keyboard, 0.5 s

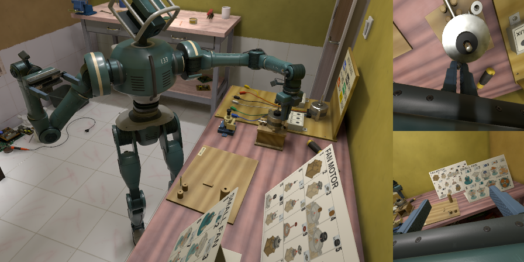R -427 424 826, 84 7 -53, -53 2 -85, 110. L 400 643 1037, 0 100 0, 88 0 48, 8. Base. Camera 804, 2 57 82, 100 -3 0

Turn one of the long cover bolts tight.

L> r1 z11
